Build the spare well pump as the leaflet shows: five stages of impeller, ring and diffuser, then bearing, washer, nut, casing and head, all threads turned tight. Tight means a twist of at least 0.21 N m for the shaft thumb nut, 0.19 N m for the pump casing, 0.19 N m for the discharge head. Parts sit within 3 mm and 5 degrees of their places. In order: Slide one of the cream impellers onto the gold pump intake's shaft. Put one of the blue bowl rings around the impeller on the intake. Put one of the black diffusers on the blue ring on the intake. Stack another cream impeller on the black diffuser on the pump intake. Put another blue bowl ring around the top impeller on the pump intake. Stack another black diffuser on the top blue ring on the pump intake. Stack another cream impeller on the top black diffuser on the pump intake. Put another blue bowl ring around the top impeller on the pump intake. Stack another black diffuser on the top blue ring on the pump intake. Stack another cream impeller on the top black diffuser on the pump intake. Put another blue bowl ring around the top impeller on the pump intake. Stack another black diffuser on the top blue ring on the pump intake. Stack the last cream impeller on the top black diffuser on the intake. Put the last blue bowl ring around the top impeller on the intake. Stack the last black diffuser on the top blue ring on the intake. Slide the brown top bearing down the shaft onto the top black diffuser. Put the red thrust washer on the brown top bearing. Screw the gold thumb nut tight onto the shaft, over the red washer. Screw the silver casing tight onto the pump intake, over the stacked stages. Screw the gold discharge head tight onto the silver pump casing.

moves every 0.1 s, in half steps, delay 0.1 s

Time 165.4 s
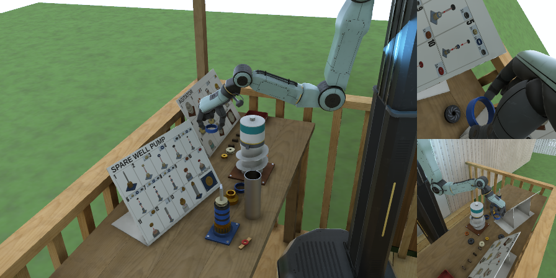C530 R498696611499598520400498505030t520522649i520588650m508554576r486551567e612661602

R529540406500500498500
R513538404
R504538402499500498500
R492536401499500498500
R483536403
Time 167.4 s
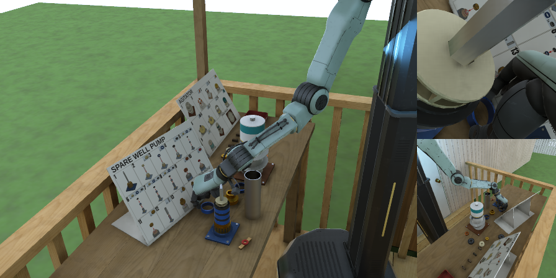C530 R491740541502598520400500509030t520522649i520588650m508554576r486551567e587651576

R500502500
R500510502
R500514502
R500514502
R500512502
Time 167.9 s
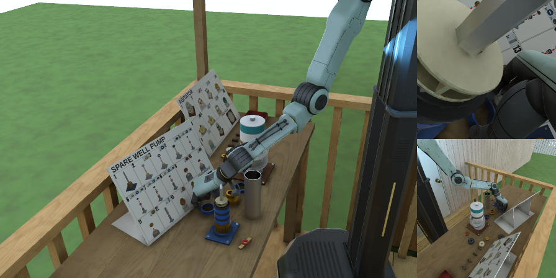C530 R491742541502598520400500509030t520522649i520588650m508554576r486551567e586650575

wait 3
Rt500508499i501491499
Rt500502500i500498500
Rt500499500i500501500
hold
Rt500499500i500501500
hold
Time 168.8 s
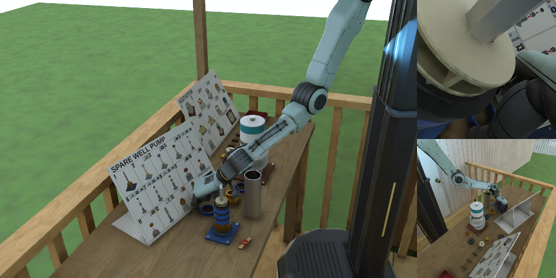C530 R491743542502598520400500509033t519520649i519590650m508554576r486551567e585650575

Rt500496500i500504500
Rt500494500i500507500m500499505r500498504
Rt500495500m500498508r500499506
Rt500498500m500498509r500499508
Rm500500507r500499507
Rm500501505r500499505
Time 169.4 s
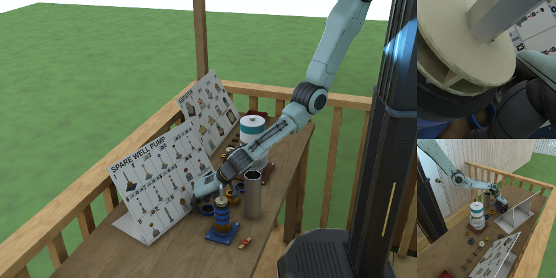C530 R491743542502598520400500509041t519514649i519597650m508551585r487550575e585650575

Rm500501503r500499503
hold
R500494500m500500501r500500501
R500482502496498501500r500500501
R501476504487498501500
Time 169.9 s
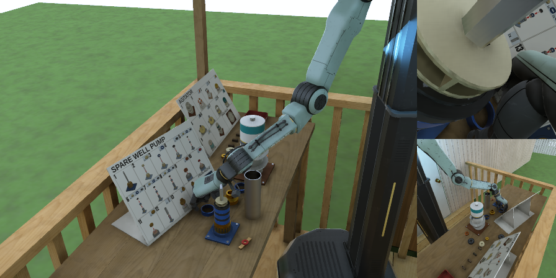C530 R491742541502598520400500509041t519514649i519597650m508552589r487549579e586650575

R502476507475498502500
R500476508467496502500
R500478508465494502500
R500480508465494502500
R500482508465496502500
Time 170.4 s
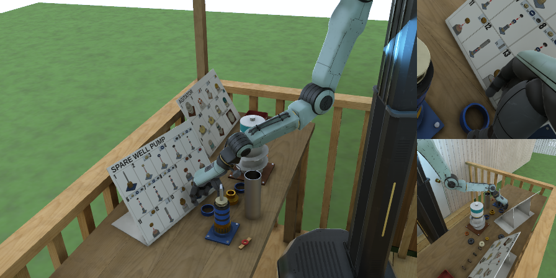C530 R491736542500600494400500505041t519514649i519597650m508552589r487548580e594656585

R500482508463496501500
R500486508463494501500
R500494508468496502500
R499514506479498501500
R500528502490500500500
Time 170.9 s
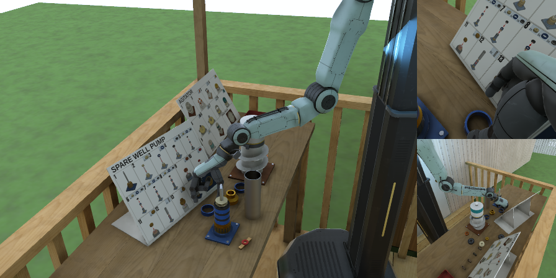C530 R491732543500593463400500500041t519514649i519597650m508552589r487548580e600659593

R500520500
hold
hold
R500498500
hold
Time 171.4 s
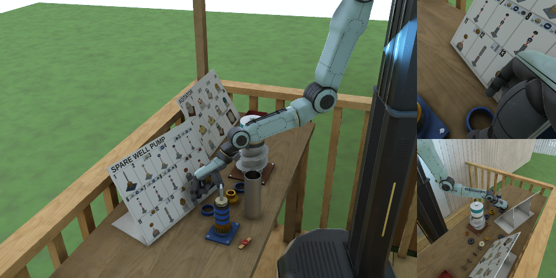C530 R491736543500592461400500501041t519514649i519597650m508552589r487548580e599658594

R500502500
R500512500
R502520500
R502526500
R501528502
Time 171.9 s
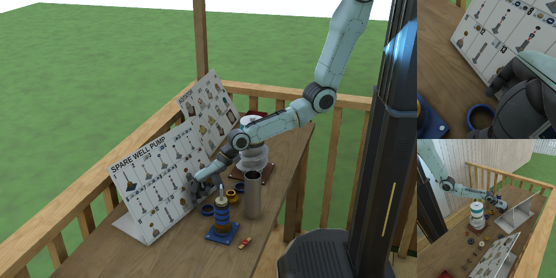C530 R491739543500592461400500501041t519514649i519597650m508552589r487548580e599658593

R500522500
R500516500
hold
hold
hold
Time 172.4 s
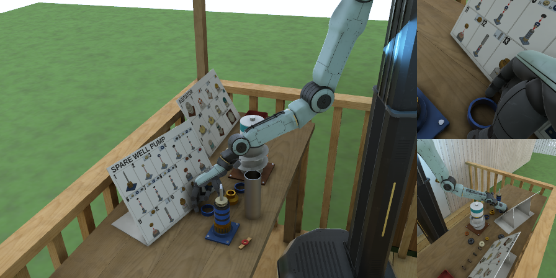C530 R491743543500592461400500501041t519514649i519597650m508552589r487548580e597658593

hold
Rt500503500i500498500
Rt500505500i500495500
Rt500505500i500495500
Rt500504500i500495500
Rt500504500i500495500
Rt500504500i500495500
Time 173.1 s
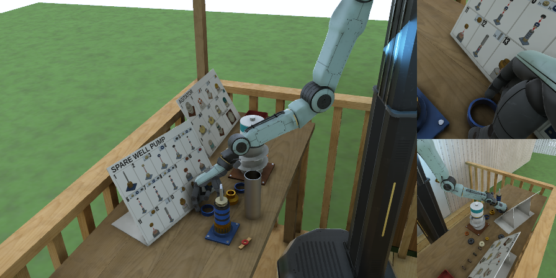C530 R491743543500592461400500501033t519520649i519591650m508552589r487548580e597658593

Rt500499500i500499500
Rt501504499i501495499m500500499r500500499
Rt501509499i501491499m500500496r500500496
Rt501513498i502488498
R500496500i501489498m500500496r500500496
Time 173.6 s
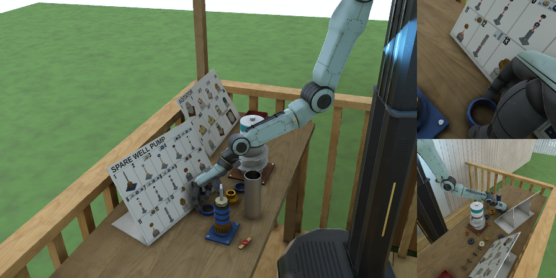C530 R491743543500592461400500501030t520521649i520589650m508552587r487549577e597658593

R500488500t500513498i501487498m500500496r500500497
R502474500m500500496r500500497
R502448500m500500496r500501497
R503424497t501513498m500500496r500501497
R507408487500502500500
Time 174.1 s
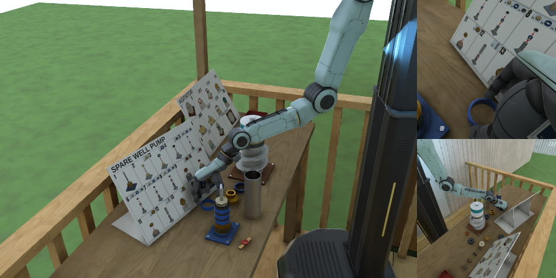C530 R491735543499592461400500501030t519522648i519588650m508552580r487549572e600659594

R514404477500506500500m500501497r500501497
R521406464500510500500
R527410457500512498500
R525408457500512498500m500501499r500501498
R522406460500512498500
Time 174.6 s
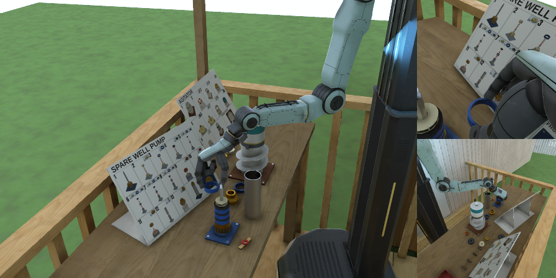C530 R496709535496592462400499509030t519522648i519589650m508553577r487550568e607660594

R520404462500510500500
R519406457498510500500
R522416446499512498500
R522442437500514498500
R519502441500512498500
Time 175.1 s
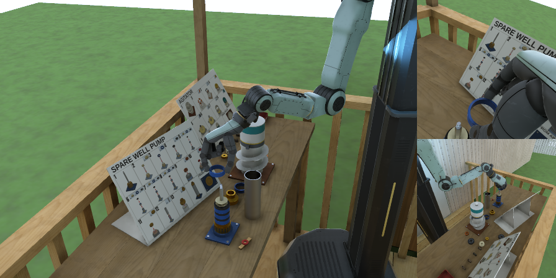C530 R502685523491592462402499521030t519522648i519589650m508554576r487551567e606660589

R513556456500508498500
R507586479
R503588497
R501570502
R500542500
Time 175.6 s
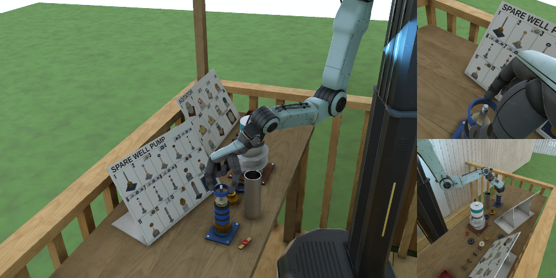C530 R504702515490592463403500526030t519522648i519589650m508554576r487551567e606659587

R500520500
hold
hold
hold
hold
R500510500
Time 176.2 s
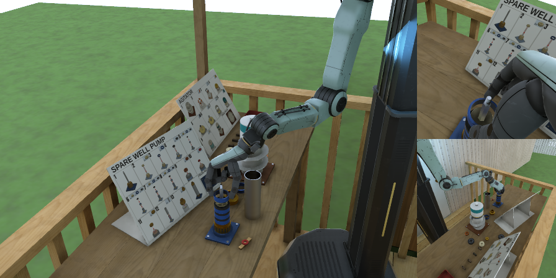C530 R504706515490592463403500526030t519522648i519589650m508554576r487551567e607659587

R500518500
R500520500
R500518500
R500516500
R500512500
